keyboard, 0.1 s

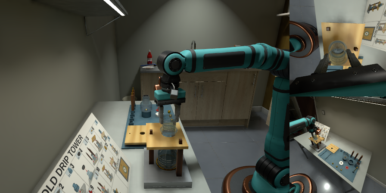R 91 322 632, 0 100 -1, -97 0 -26, 55. Camera 562, -1 33 94, 100 2 0

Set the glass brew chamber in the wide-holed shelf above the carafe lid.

> f2 x6
